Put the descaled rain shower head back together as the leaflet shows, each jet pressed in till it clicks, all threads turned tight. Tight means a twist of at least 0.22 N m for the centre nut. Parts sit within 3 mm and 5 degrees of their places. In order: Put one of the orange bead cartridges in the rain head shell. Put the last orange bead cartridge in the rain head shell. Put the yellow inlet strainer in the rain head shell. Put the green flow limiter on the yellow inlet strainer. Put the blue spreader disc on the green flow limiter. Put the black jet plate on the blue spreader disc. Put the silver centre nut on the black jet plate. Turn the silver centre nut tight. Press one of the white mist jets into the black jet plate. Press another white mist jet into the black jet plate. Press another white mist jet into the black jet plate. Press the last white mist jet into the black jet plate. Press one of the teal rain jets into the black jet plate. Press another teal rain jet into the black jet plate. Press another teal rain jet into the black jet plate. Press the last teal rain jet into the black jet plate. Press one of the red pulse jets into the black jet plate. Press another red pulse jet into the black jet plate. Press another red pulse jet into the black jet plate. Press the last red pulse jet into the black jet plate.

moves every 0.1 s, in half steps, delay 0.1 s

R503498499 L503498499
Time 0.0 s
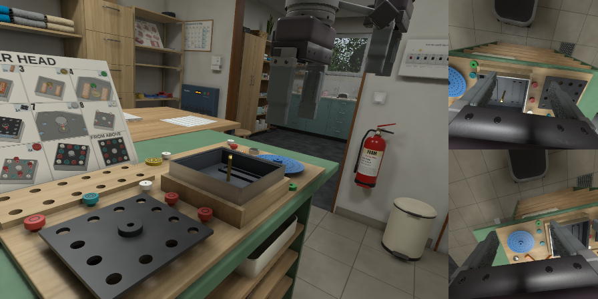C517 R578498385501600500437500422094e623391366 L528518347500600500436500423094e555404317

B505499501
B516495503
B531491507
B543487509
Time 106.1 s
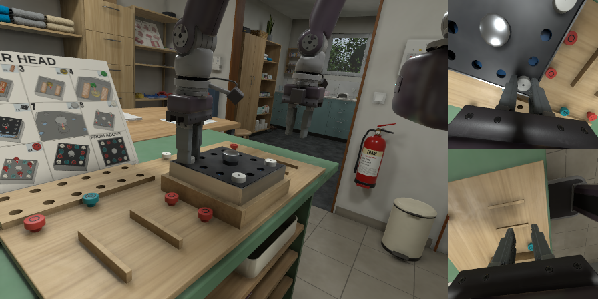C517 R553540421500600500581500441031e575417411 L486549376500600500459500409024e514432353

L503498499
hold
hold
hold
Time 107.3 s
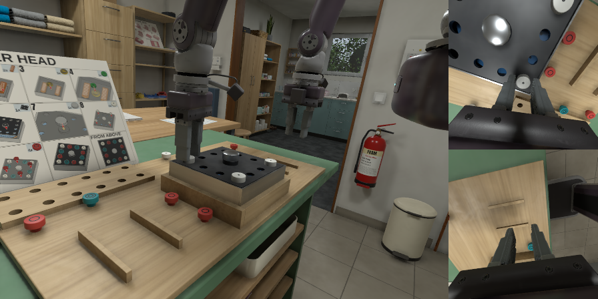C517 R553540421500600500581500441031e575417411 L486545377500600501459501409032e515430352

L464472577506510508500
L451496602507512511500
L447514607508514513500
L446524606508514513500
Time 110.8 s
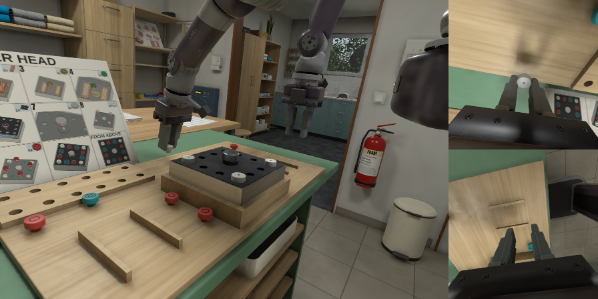C517 R553540421500600500581500441031e575417411 L465557423482597515441501419024e514463370

L607438444
L615458439
L617470439
L609478443
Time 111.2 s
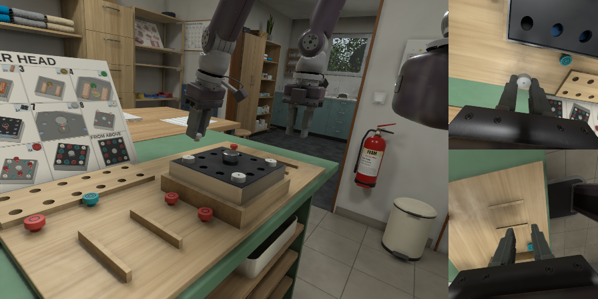C517 R553540421500600499581500441031e575417411 L488543411481597515441501419024e524436366

L584492455
L555504471
L529512485
L510516495
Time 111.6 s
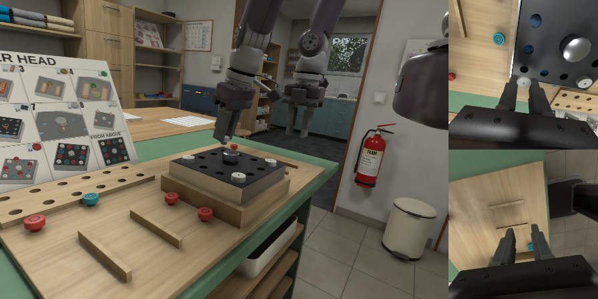C517 R553540421500600500581500441031e575417411 L504542402482597514441501419024e533427363

hold
L501502498
hold
hold
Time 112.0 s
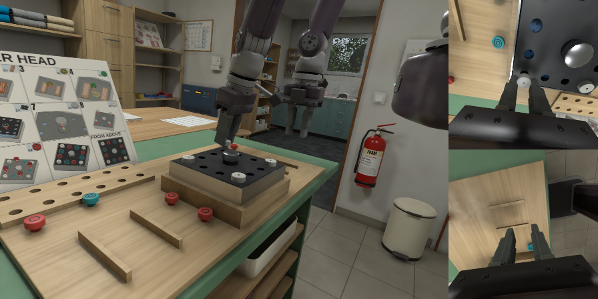C517 R553540421500600500581500441031e575417411 L504544402482597514441501419024e533429363

L501504498
L500510500
L500516500
L501518498
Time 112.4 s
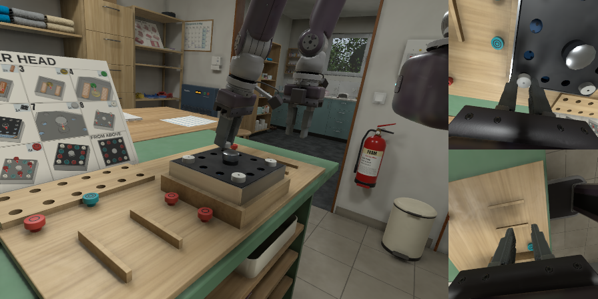C517 R553540421500600500581500441031e575417411 L504546402482597514441501419024e533430364

L501518496
L501516496
L501520496
L501524496
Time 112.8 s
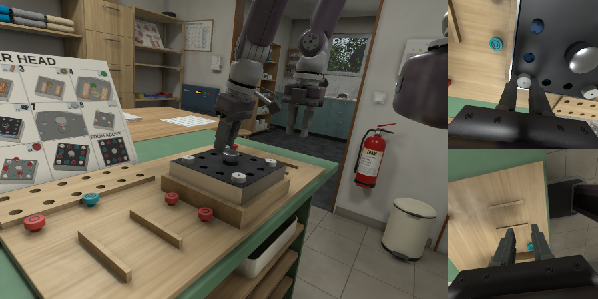C517 R554540421500600500581500441031e575417411 L504548403482597515441501419024e532432364

L501524496
L501522496
L501512496
L501502496
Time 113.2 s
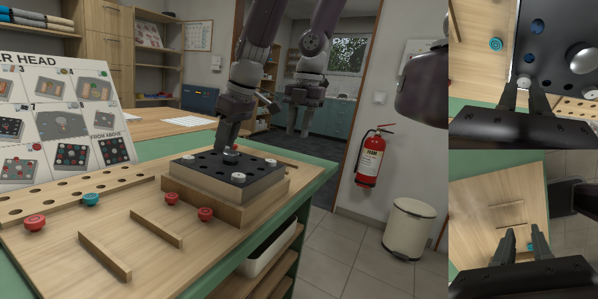C517 R554540421500600500581500441031e575417411 L504548403482597515441501419024e532433365

L501500496
hold
hold
hold
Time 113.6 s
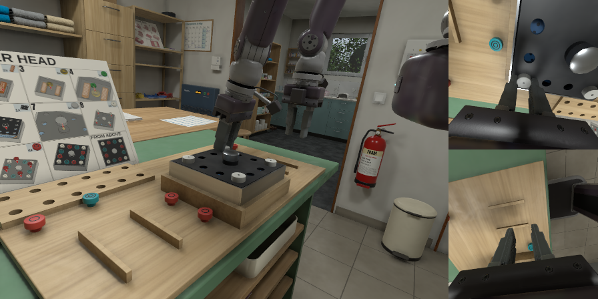C517 R553540421500600500581500441031e575417411 L504548403482597514441501419024e532432364

L501500496500500500510
L501500496500500500506
hold
hold
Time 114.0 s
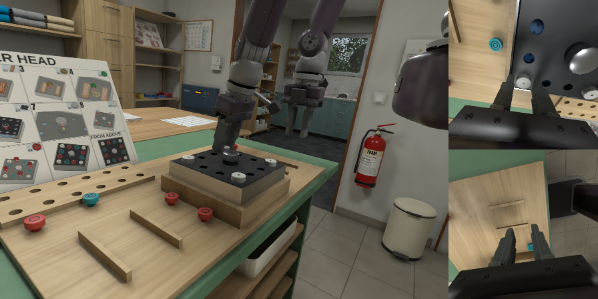C517 R553540421500600500581500441031e575417411 L504548402482597514441501419030e532432364

R499500496 L503496499
R490506480 L501476498
R478514460500500500507 L493452495498500499507
R461524435 L462446480494500494500
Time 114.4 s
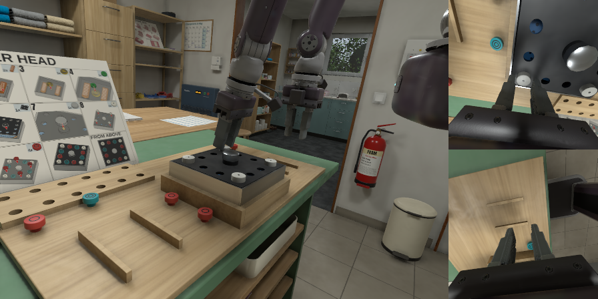C517 R552541419500600500581500441031e574418410 L504545402482597514441501419032e533431364

R448532418 L434460464490500486500
R447536416 L414492455490500481500
R453536424 L408522455488500481500
R468534446 L417548458488500485500
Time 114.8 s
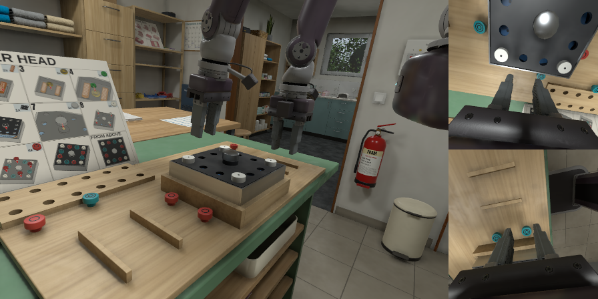C517 R541548403501600500581500441038e565424400 L489540395492599507441501419037e524427360

R487528472 L437560467491500488500
R498516489 L464554481494500494500
L486540493
L499522497
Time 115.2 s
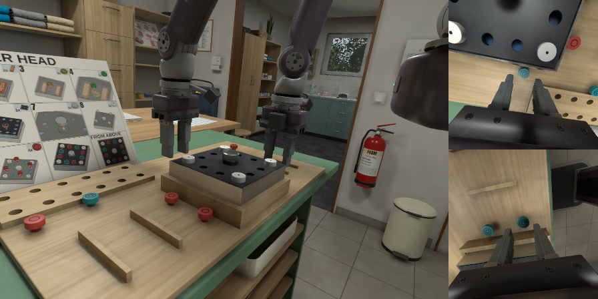C517 R538554398501600500581500441038e561430395 L476551390501600501441501419037e511441359

hold
hold
hold
R502500501
hold
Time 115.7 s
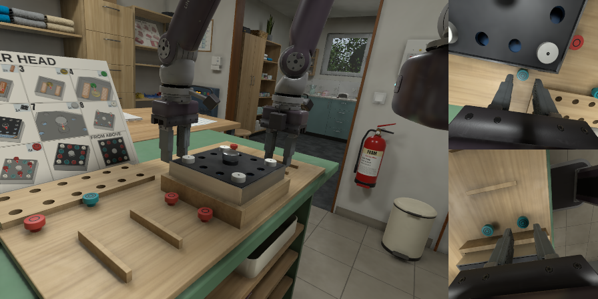C517 R538553398500600500581500441038e561430395 L476553389500600501441501419037e510443359

L502498501
R503500499
hold
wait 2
L504520501
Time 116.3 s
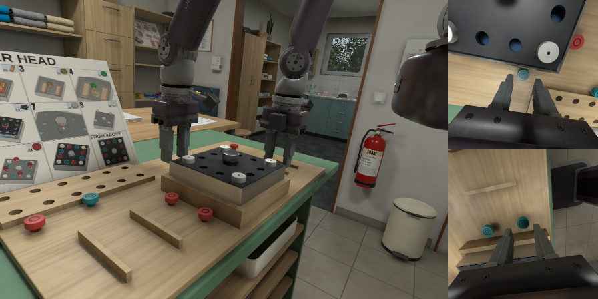C517 R538554398500600500581500441038e561430395 L476553390500600501441501419037e510443359

L504542501
L503544499
L500530500
L503518499
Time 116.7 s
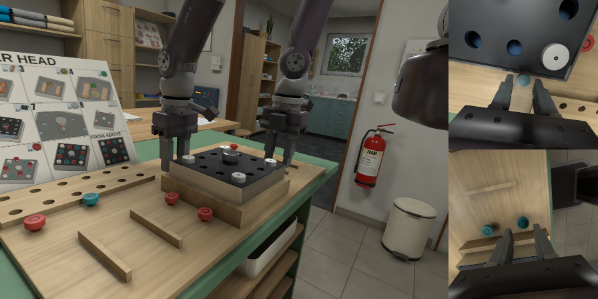C517 R538554398500600500581500441038e561430395 L476560390500600501441501419037e509449360

L503510499
hold
L502500501500500500475
hold
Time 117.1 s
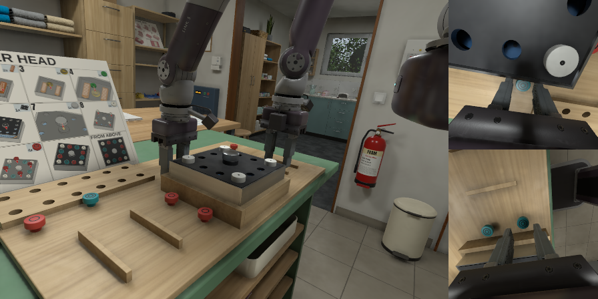C517 R538554398500600500581500441038e561430395 L476563390500600501441501419037e509452360

L503498499
hold
L503494499
L503472499
L503444499
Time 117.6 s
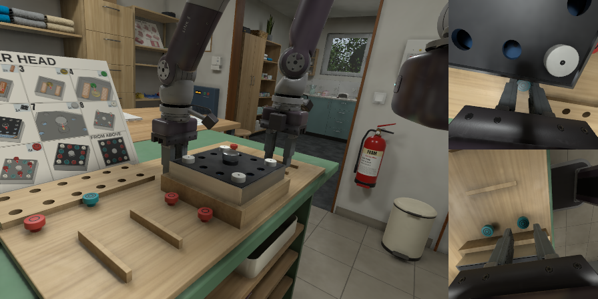C517 R538554398500600500581500441038e561430395 L476563390500600501441501419024e509451360

L503410499
L512392491
L535408466
L559442440
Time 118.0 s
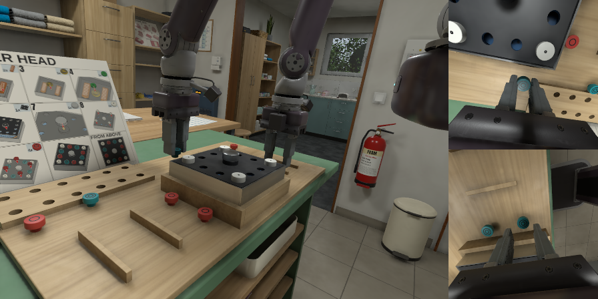C517 R538554398500600500581500441038e561430395 L477546389500600501441501419024e512437357

L571476425
L572502423
L555518441
L533522467
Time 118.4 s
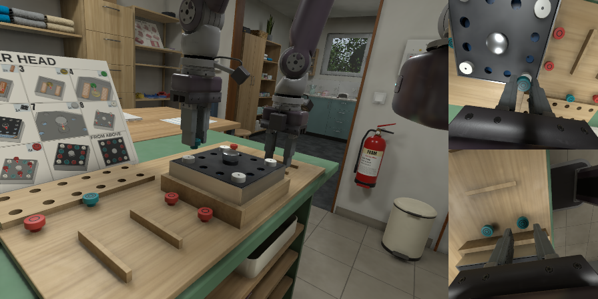C517 R538554398500600500581500441038e561430395 L490540375500600501441501419024e519423350

L518522485
L508518494
L503510499
hold
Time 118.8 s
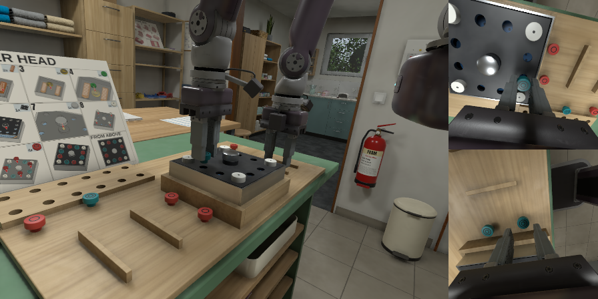C517 R538554398500600500581500441038e560430395 L495544370500600501441501419024e519425350

hold
hold
R503522503 L502502501
R507542505 L502508501
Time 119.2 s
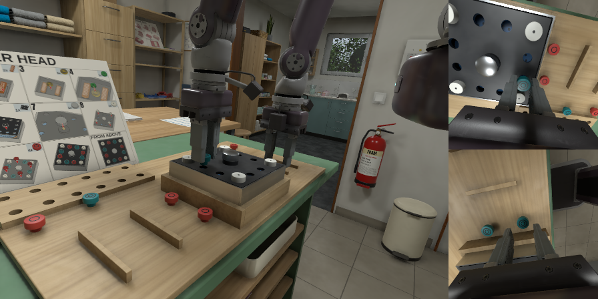C517 R538554398500600500581500441038e561430395 L495545370500600501441501419024e518425350

R505542504 L502514501
R504530501 L503518499
R503518499 L503518499
R503510499 L503516499
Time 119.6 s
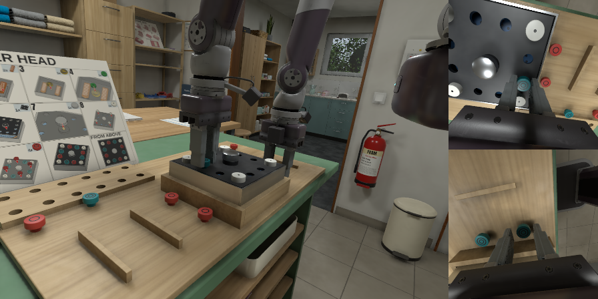C517 R538562399500600500581499441038e557437396 L494548370501600501441501419024e517428351

L503518499
L503524499
hold
L503520499
